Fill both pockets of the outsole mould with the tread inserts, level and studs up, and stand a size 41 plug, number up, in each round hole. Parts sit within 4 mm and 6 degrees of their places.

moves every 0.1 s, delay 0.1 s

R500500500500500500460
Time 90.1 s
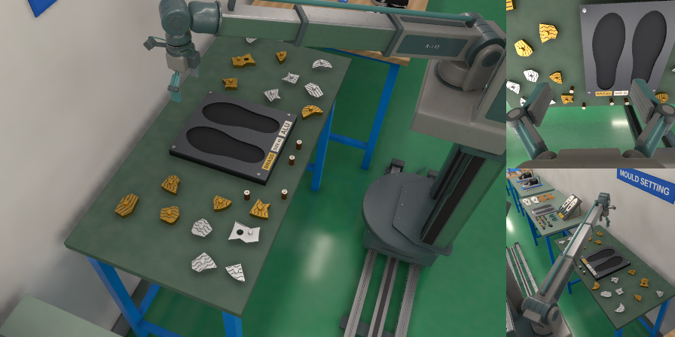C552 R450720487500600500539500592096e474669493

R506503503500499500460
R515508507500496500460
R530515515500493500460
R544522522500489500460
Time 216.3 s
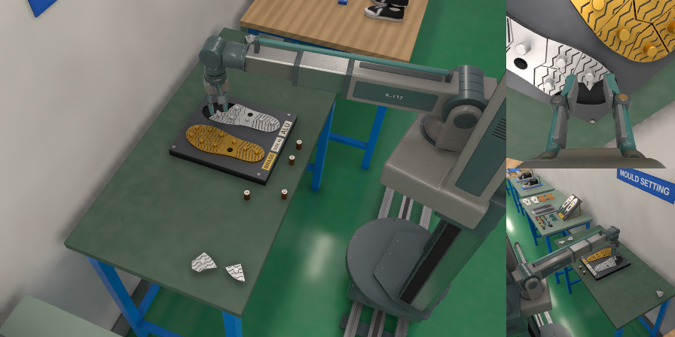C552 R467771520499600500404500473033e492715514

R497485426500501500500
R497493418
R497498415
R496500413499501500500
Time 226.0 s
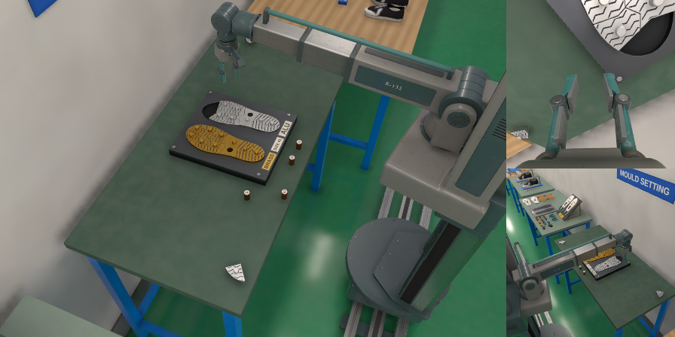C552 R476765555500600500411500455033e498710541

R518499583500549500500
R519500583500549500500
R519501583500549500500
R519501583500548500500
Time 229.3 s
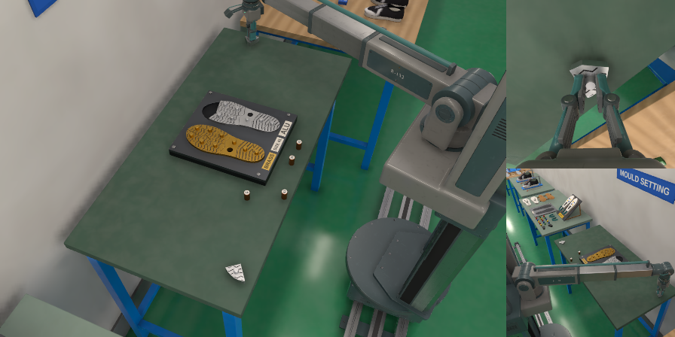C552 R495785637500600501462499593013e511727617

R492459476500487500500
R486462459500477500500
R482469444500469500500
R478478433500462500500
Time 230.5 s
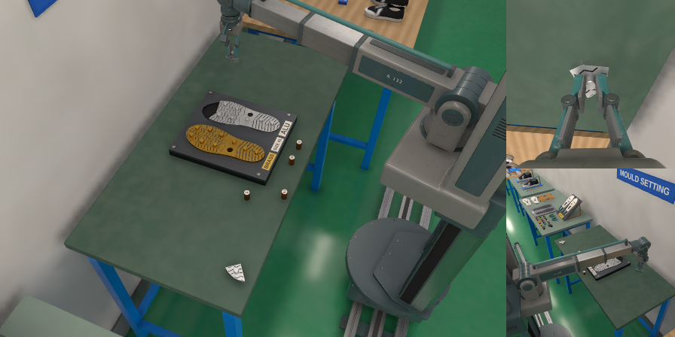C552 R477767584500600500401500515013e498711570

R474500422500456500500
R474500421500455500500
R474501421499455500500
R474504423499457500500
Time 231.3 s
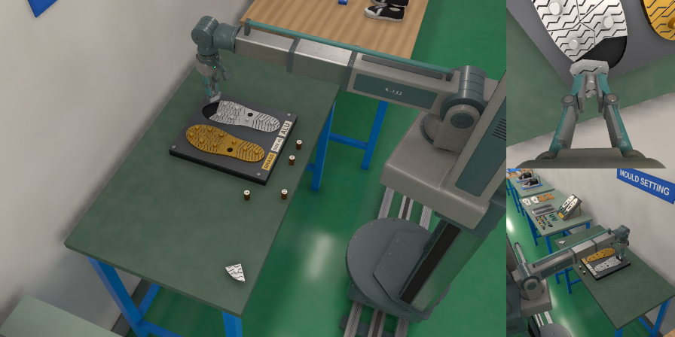C552 R461769537500600500429500429013e484713528

hold
hold
hold
hold
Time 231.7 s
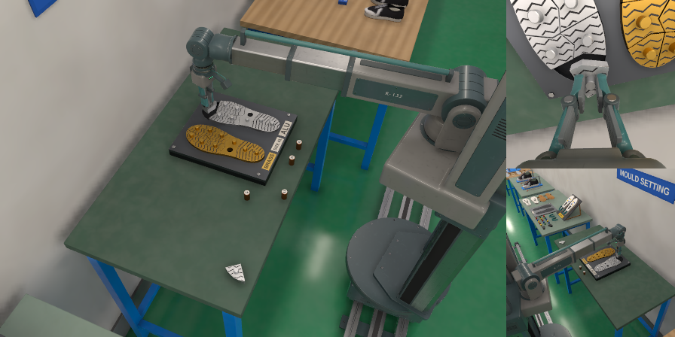C552 R458771529500600501440500420013e482715522

R500507500
R500513500
R500518500
R500518500500499500500
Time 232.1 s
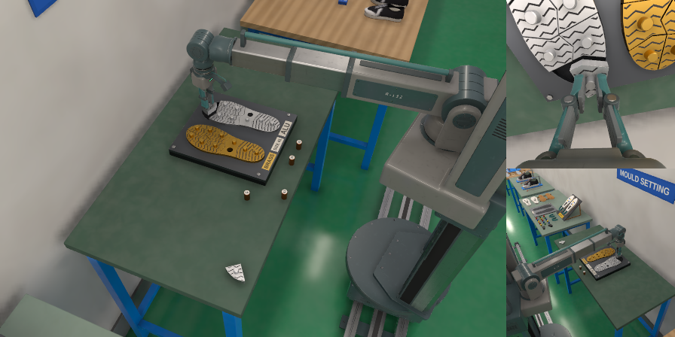C552 R458774529500600500440500420013e482716522

R500518500
R500517500
R500513500
hold
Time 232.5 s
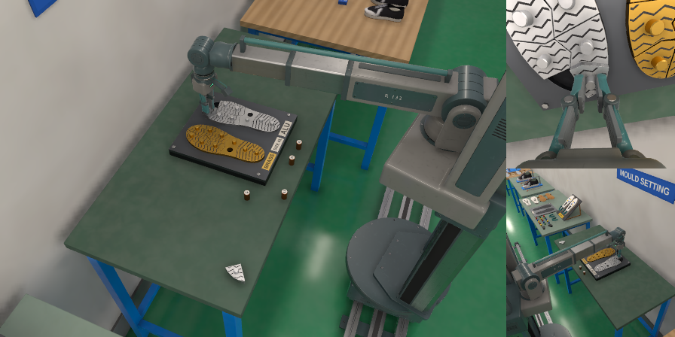C552 R458779529500600500441500419013e482721522

hold
hold
hold
R500500500500500500511
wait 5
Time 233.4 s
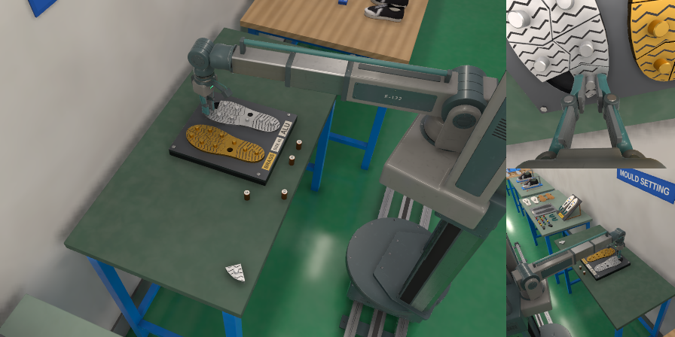C552 R458780529500600500441500419013e482723522

hold
hold
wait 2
R500488500
R500475498500500500509
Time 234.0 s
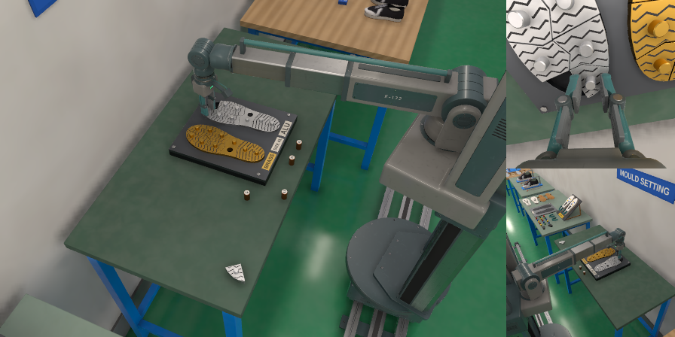C552 R458780529500600500441500419024e482723522

R502464488
R505461474
R508467455500501500500
R511475439
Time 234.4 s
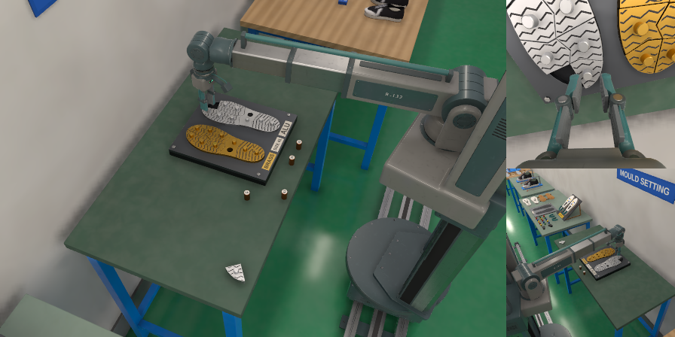C552 R458771526500600500441500419024e483715519

R513485427
R515492419
R516498415
R516500414
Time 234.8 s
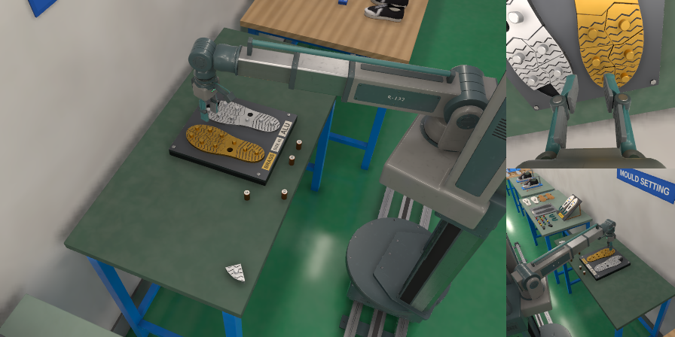C552 R462765505500600501440500420033e487710501

R516500414
R516500414
R516500414499501500500
R516500414
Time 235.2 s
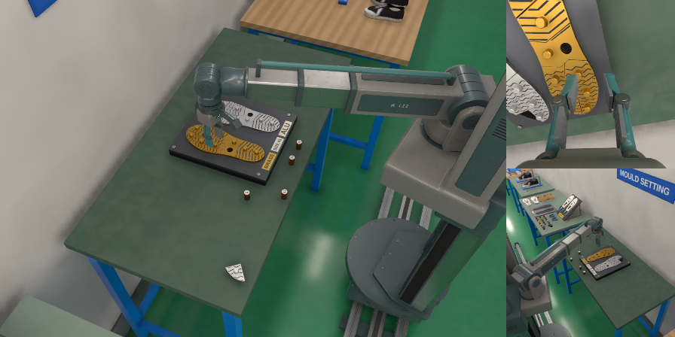C552 R467765478500600501440501420033e492710477

R516500414
R516500414
R516500413
R516500413
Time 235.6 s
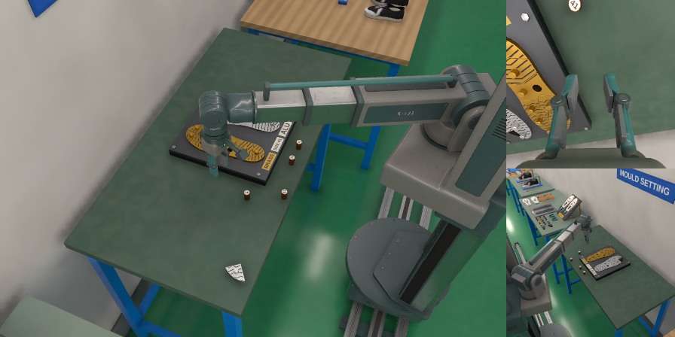C552 R472765451500600501440500420033e496710454

R515500414
R515501414
R516508414499501500500
R516515414
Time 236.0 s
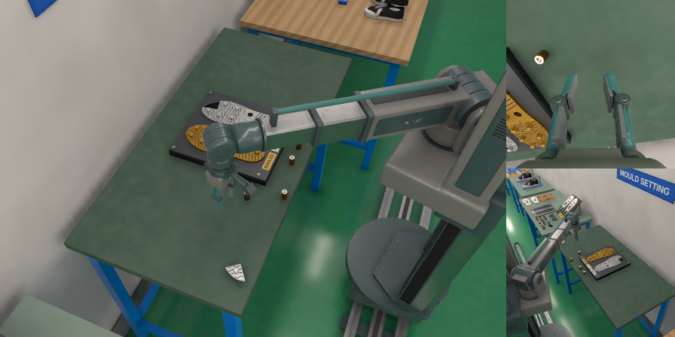C552 R476765424500600501440500420033e500710431

R516522416
R515525421
R512526432
R510528447
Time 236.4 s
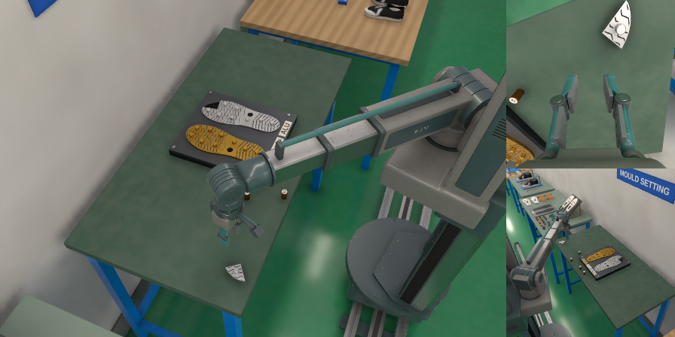C552 R481771398500600500439500421033e504715408

R506530467
R503531483
R501528494
R501522498
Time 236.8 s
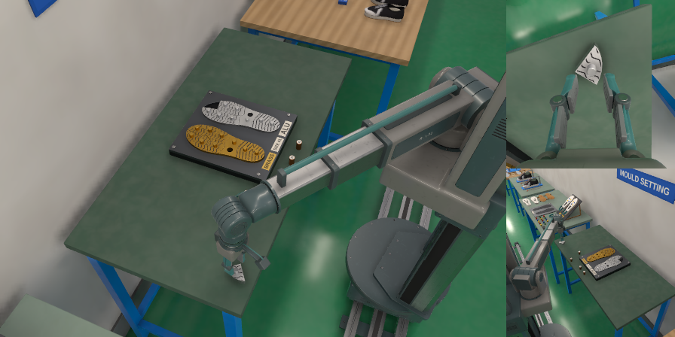C552 R483780384500600500439500421033e505722397

hold
R500507500
R500502500
hold
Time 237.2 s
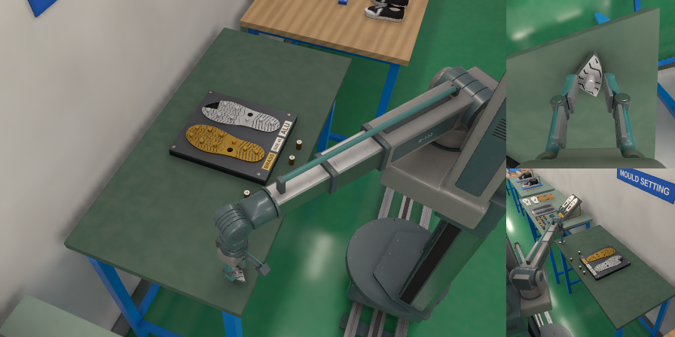C552 R484785384500600500439500421033e505727396

hold
R500500500500500500467
hold
hold
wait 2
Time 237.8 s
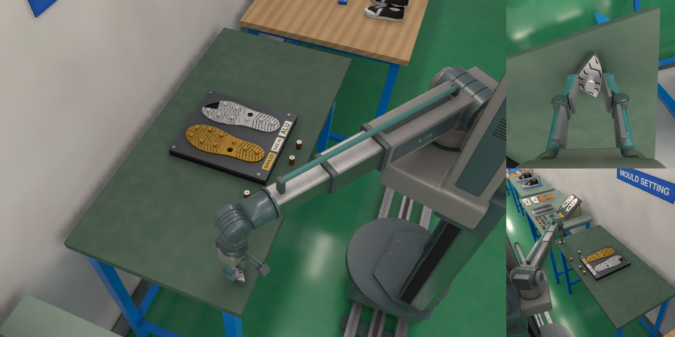C552 R483785384500600500439500421027e505727396

hold
hold
hold
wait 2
R500486500
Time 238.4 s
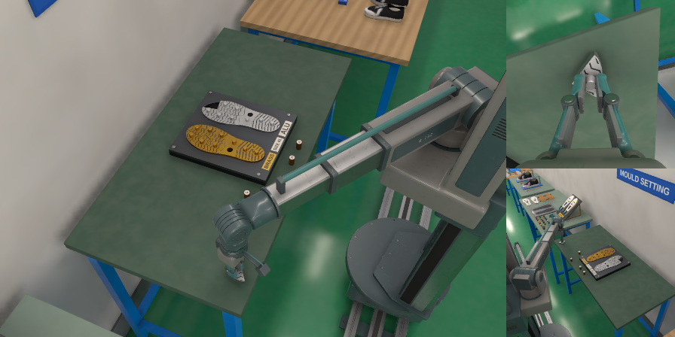C552 R483785384500600500439500421013e505727396

R500472502500501500500
R498461511500505500500
R497459525500509500500
R493463543500516500500
